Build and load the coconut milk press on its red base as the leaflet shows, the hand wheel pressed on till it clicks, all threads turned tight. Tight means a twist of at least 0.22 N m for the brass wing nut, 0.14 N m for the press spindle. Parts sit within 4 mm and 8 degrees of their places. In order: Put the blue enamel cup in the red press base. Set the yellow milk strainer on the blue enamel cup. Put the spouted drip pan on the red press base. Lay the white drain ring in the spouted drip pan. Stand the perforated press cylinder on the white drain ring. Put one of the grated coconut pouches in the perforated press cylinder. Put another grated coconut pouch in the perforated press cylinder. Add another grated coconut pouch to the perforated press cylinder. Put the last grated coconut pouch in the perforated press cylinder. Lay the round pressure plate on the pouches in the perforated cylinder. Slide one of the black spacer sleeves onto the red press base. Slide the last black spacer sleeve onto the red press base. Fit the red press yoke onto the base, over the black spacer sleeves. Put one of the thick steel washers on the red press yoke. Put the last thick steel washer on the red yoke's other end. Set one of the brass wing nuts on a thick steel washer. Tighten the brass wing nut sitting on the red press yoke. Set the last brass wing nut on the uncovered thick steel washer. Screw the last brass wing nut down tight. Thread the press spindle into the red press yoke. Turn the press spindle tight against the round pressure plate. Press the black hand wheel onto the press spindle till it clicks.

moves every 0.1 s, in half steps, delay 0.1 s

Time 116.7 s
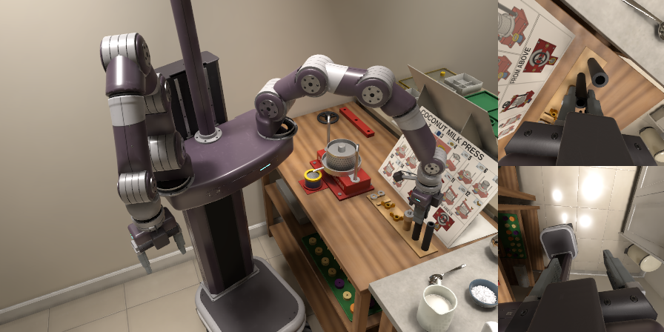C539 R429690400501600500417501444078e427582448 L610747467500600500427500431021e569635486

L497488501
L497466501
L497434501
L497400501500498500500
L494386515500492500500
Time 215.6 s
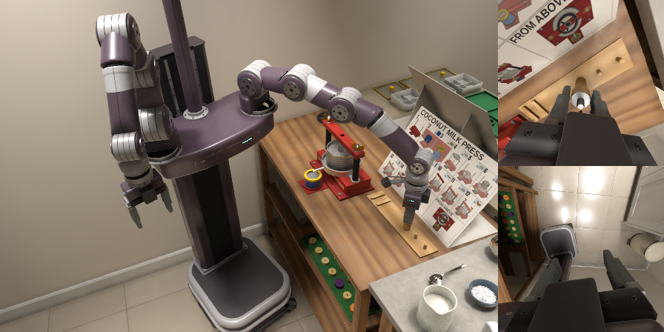C539 R416690436501600500417501444078e413582484 L606756478500600500457500410033e556662511

hold
L497496501
L497478501
L499452502
L499416502500498500500
L495396513500494500500
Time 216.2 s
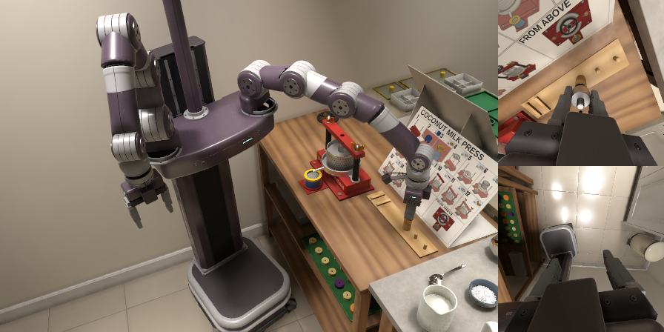C539 R416690436500600500417501444078e413582484 L606750478500600500457500410033e556657510

L491400545500478500500
L484418582502462501500
L478434605501450503500
Re501502498 L478440614501446503500e492406560
L475444614502446501500
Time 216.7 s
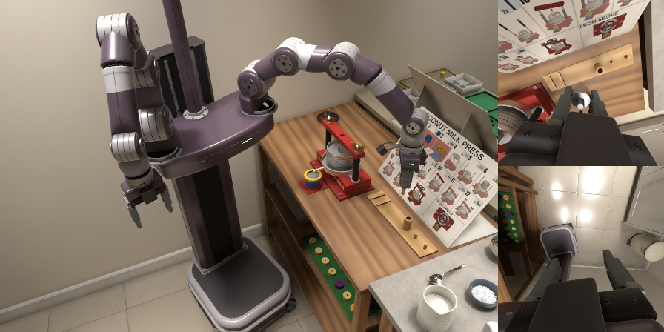C539 R416690436500600500417501444078e413582484 L603729495500600499485499401033e554630519

L472444611502446501500
L463444607502444501500
L455442605502442501500
L442440598502444501500
L434442594501444503500
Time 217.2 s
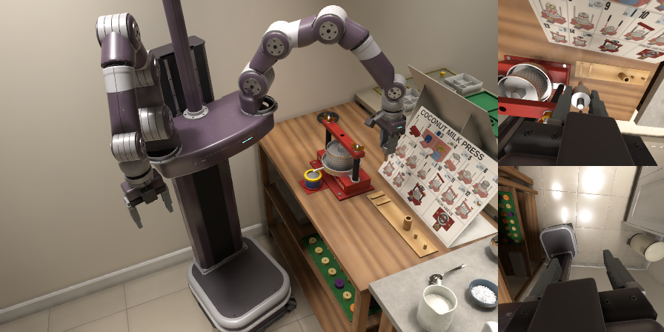C539 R416690436500600500417501444078e413582484 L594715523501600499534499406033e547609535

L424444586501444503500
L419444583501444503500
L414446580502444501500
L414452576502444501500
L421478568501448503500
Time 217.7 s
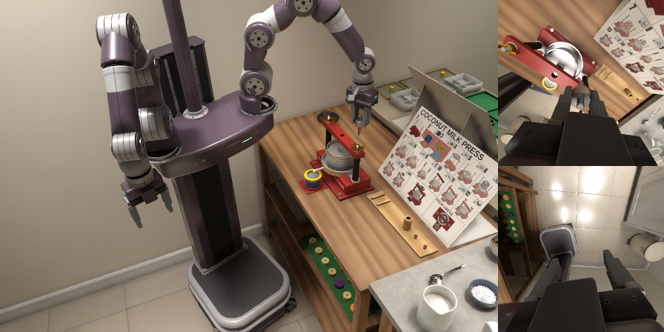C539 R416690436500600500417501444078e413582484 L574701545501600499575498434033e530592548

L436506556501454503500
L464528532501472503500
L489534512502488501500
L499524502
hold
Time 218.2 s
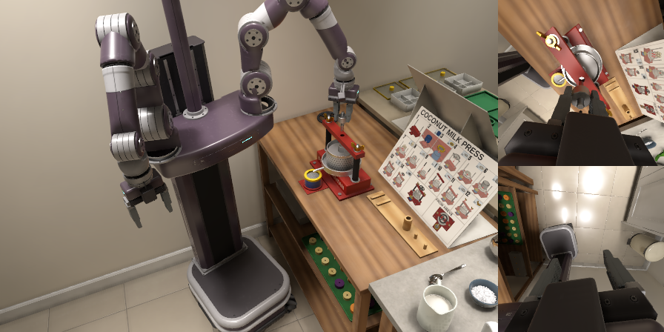C539 R416690436501600500417501444078e413582484 L564705554500600500590500457033e523590553

hold
hold
L498504499
L501512498
L501512498
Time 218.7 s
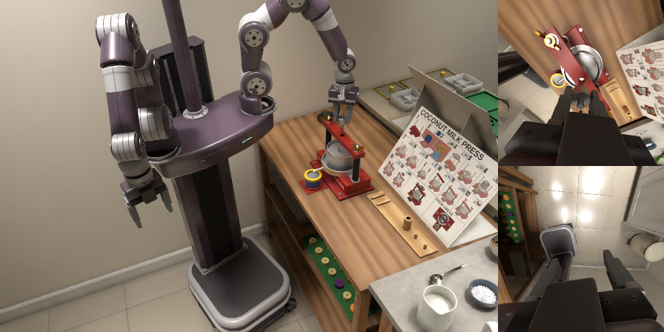C539 R416690436501600500417501444078e413582484 L564706554500600500590500457033e524590553

L500508500
L499506502
L497506501
L498506499
L498504499
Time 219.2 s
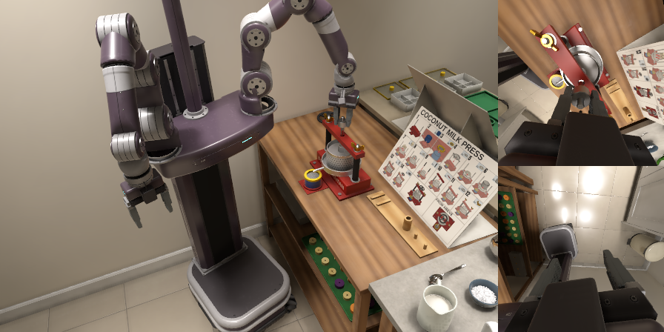C539 R416690436501600500417501444078e413582484 L564709554500600500590500457033e527592553

hold
hold
hold
L499508502
L499518502
L500524500
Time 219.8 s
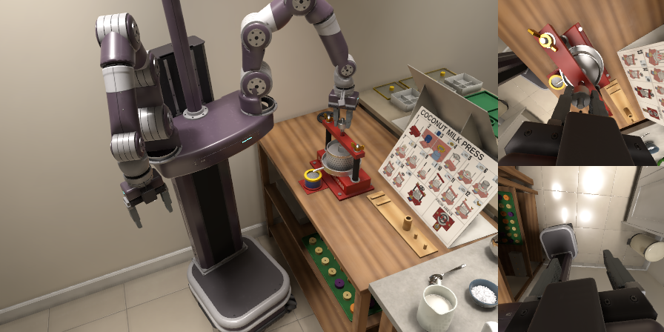C539 R416690436501600500417501444078e413582484 L564711554500600500590500457033e528593553

L500522500
L498516499
L498508499
L498502499501504498500
L497500501501514498500
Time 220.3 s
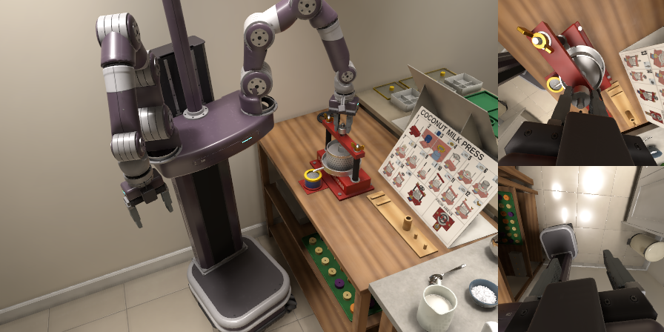C539 R416690436501600500417501444078e413582484 L564716554500600500590500456033e532596553

L497500501500550500500
L498500499500588500500
L498500499500606500500
L498500499500602500500
L498500499500566500500
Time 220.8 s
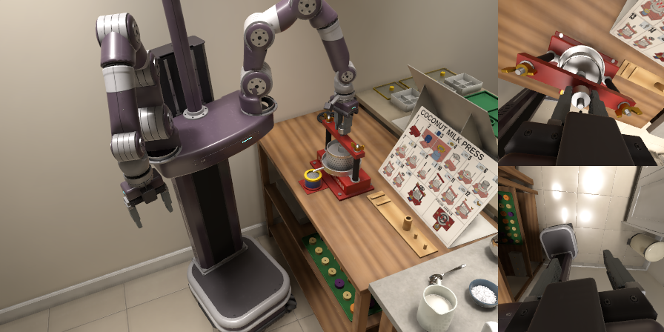C539 R416690436501600500417501444078e413582484 L564716554500600500547500412033e532596553

L498500499500526500500
hold
hold
L498498499
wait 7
L498498499500500500510
L498498499500500500504
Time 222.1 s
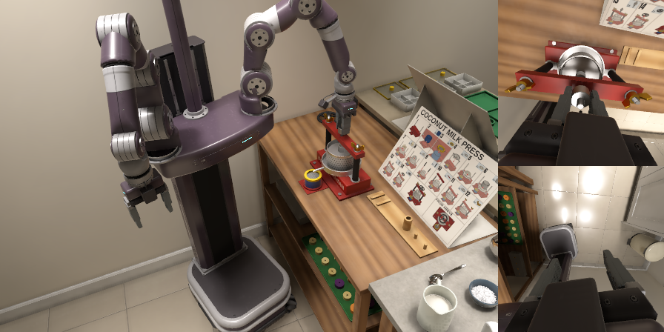C539 R416690436501600500417501444078e413582484 L564716554500600500528500404033e532596553

hold
hold
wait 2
L498498495
L511500497
L529500505
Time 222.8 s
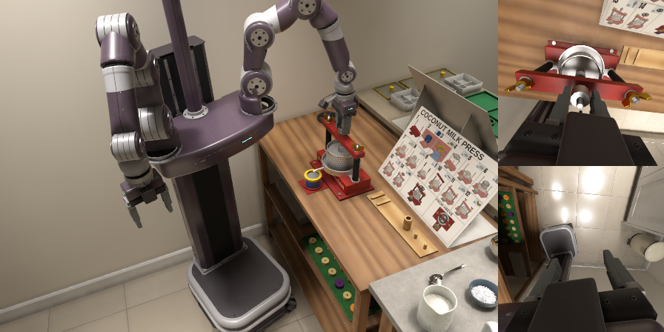C539 R416690436501600500417501444078e413582484 L564716553500600500528500404038e532596553

L531500510
L515500515
L490500510
L469498499
L451498489
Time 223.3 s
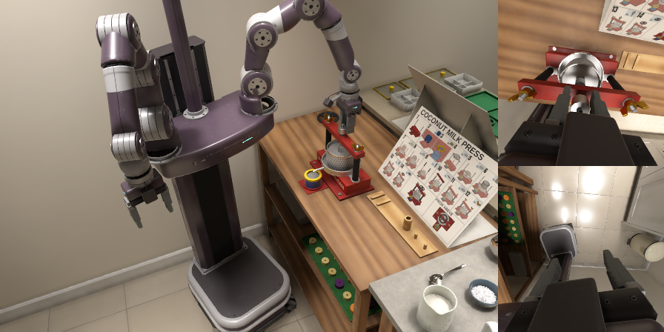C539 R416690436500600500417501444078e413582484 L568716556500600500528500404038e534597555

L447498489
L460498489
L480498487
L508500491
L531500501
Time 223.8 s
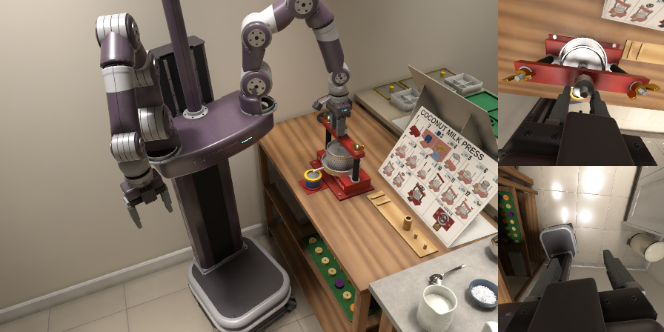C539 R416690436501600500417501444078e413582484 L559716552501600500528500404037e529595553

L544500511
L550500512
L536500513
L515500515
L488500509
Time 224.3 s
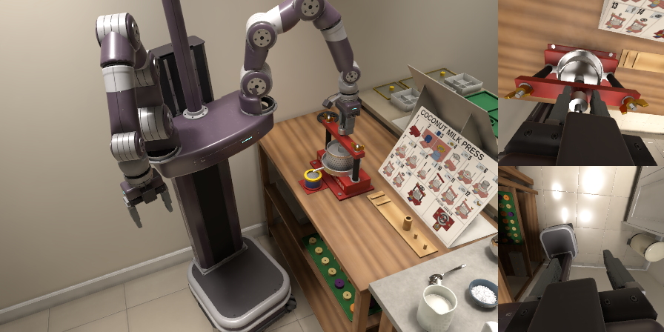C539 R416690436501600500417501444078e413582484 L568716555500600500528500404037e534598554

L467498498
L451498489
L449498490
L460498489
L480500487
